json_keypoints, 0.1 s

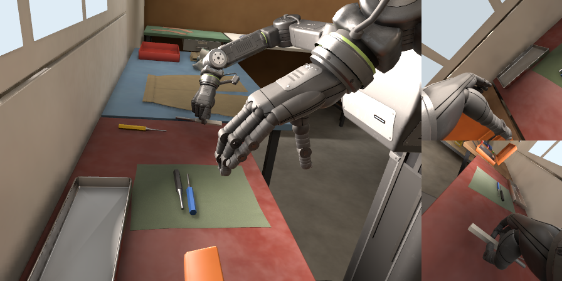R 423 -329 41, -1 -1 -100, 38 92 -1, 3, tips 15 29 90, 15 51 91, 6 37 53, -8 35 47, -18 35 43. L 440 297 255, 0 0 -100, -100 0 0, 81, tips 13 10 103, 18 -89 104, 3 -90 105, -11 -90 102, -24 -88 86. Base. Camera 560 612 425, -15 -89 -42, -99 12 10
{"right": {"points": [423.9, -327.7, 161.2, 418.3, -339.2, 41.4, 427.0, -317.8, 41.1], "thumb": [14.7, 28.8, 90.1], "index": [14.9, 51.5, 91.4], "middle": [5.7, 37.5, 53.1], "ring": [-8.1, 35.0, 47.4], "little": [-18.2, 34.9, 42.6]}, "left": {"points": [440.1, 297.5, 374.6, 389.6, 297.5, 254.6, 490.2, 297.5, 254.5], "thumb": [12.6, 10.4, 103.3], "index": [17.7, -89.1, 104.2], "middle": [3.3, -89.6, 105.2], "ring": [-10.5, -90.1, 102.1], "little": [-23.7, -87.9, 85.7]}, "base": [0.0, 0.0, 0.000]}

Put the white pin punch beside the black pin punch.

{"right": {"points": [444.0, -257.1, 166.5, 437.4, -266.1, 46.6, 449.2, -250.0, 46.4], "thumb": [14.9, 35.8, 86.9], "index": [15.9, 44.6, 88.0], "ring": [-9.1, 36.0, 46.4], "little": [-18.0, 35.0, 42.4]}, "left": {"points": [440.7, 297.8, 374.1, 390.3, 297.8, 254.2, 490.9, 297.8, 254.1]}, "base": [-0.2, -0.2, 0.000]}
